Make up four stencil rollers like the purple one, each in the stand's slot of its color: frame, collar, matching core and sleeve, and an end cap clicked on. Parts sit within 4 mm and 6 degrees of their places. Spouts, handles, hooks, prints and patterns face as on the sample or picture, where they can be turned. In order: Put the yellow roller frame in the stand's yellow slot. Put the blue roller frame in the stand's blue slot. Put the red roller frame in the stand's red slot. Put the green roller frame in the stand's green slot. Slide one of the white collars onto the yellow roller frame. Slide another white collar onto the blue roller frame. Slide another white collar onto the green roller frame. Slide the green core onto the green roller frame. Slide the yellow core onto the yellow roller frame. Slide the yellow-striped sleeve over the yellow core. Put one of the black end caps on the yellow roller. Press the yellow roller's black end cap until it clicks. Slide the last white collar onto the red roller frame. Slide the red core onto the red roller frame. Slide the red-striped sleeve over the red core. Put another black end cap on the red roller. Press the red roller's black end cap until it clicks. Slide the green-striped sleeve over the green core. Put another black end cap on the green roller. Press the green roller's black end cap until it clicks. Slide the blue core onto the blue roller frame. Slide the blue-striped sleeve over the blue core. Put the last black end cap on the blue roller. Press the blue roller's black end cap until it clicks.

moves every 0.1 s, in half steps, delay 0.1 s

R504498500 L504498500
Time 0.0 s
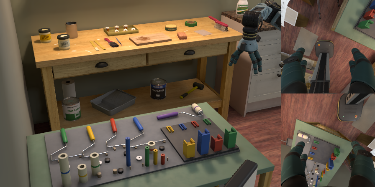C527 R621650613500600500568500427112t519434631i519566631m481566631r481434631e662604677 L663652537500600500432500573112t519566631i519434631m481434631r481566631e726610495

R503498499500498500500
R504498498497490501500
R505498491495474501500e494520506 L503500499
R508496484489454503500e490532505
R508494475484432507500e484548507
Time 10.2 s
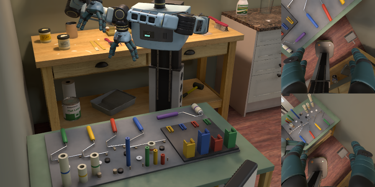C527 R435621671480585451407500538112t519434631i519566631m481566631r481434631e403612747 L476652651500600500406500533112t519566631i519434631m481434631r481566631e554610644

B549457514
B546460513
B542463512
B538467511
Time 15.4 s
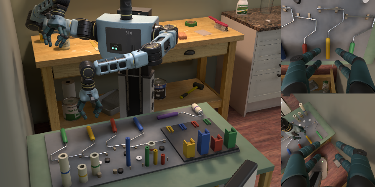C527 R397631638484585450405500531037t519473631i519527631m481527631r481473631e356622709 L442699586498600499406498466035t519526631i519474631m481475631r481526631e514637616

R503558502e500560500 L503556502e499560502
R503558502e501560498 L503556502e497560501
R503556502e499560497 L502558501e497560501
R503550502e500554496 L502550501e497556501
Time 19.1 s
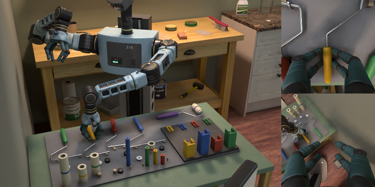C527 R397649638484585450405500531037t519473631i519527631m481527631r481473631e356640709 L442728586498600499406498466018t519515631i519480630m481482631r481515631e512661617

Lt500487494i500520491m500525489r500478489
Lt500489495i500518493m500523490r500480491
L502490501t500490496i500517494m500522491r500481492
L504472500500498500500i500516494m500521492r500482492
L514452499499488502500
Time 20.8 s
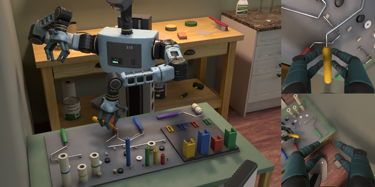C527 R397649638484585450405500530037t519473631i519527631m481527631r481473631e356640709 L463709582481598493449484415017t519514630i519481630m481482631r481515631e546652613

L558472493507454520500
L555472494508456521500
L555474494507456523500
L555474494509458524500
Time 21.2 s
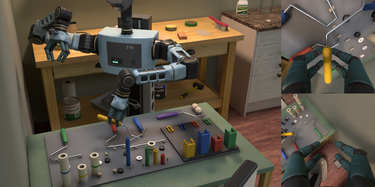C527 R397649638484585450405500530037t519473631i519527631m481527631r481473631e356640709 L472704581472595490475482405017t519514630i519481630m481482631r481515631e559652615

L555474494509458524500
L555474494511458525500
L555474494512458526500
L555474494514460527500
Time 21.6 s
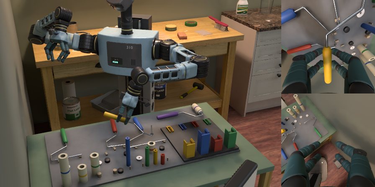C527 R397648638484585450405500530037t519473631i519527631m481527631r481473631e356640709 L481700579462591486501485401017t519514630i519481630m481482631r481515631e571653621

L555474494513460529500
L555476494513462529500
L555478494516462528500
L555478494517464529500
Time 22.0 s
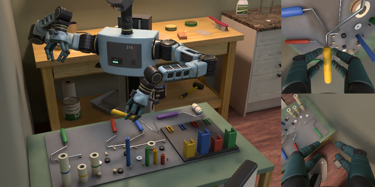C527 R397648638484585450405500530037t519473631i519527631m481527631r481473631e356640709 L490696578451585483526495403017t519514630i519481630m481482631r481515631e581654628

L552480494518464532500
L552482494518464532500t500490497m500523490r500480491
L552484494518466532500
L552486494520468533500
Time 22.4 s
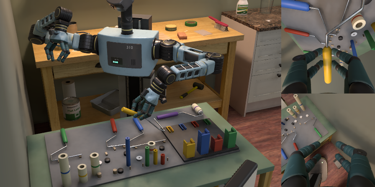C527 R397648638484585450405500530037t519473631i519527631m481527631r481473631e356640709 L498692577441578479545511411017t519514630i519481630m481482631r481515631e590655636

L552486494520468533500t500491496m500522490r500482491
L554488492522470534500t500492497i500514495m500521491r500483492
L555490494522470534500i500513496m500520491r500484493
L555492494523472535500t500493497i500512496m500519492
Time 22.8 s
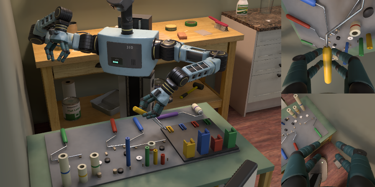C527 R397648638484585450405500530037t519473631i519527631m481527631r481473631e356640709 L506690575431568476557530423017t519514630i519481630m481482631r481515631e596656645

L552494494523474535500
L552496494525476536500
L551498493525476536500t500492497i500514495m500521490r500482492
L552502494527476537500t500491497i500515495m500523490r500481492
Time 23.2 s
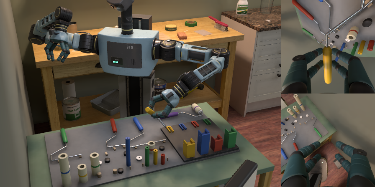C527 R397648638484585450405500530037t519473631i519527631m481527631r481473631e356640709 L515689574422557473559551438017t519514630i519481630m481482631r481515631e600656653

L552504494527478537500m500523489r500480491
L554506492527480537500t500490497i500515495
L551508493526482539500m500522490r500481492
L552512491527484540500
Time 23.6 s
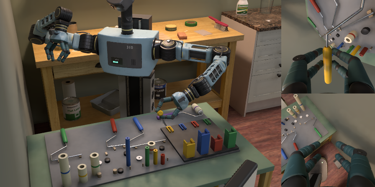C527 R397648638484585450405500530037t519473631i519527631m481527631r481473631e356640709 L523689573415544470553572455017t519514630i519481630m481483630r481515631e602655658

L552514494527486540500t500491497i500513496m500521491r500482493
L552516494528488538500t500492497i500512496m500520492r500483493
L552520494528488538500t500493497i500511496m500519492r500484493
L551524493529490541500i500510497m500518493r500485494
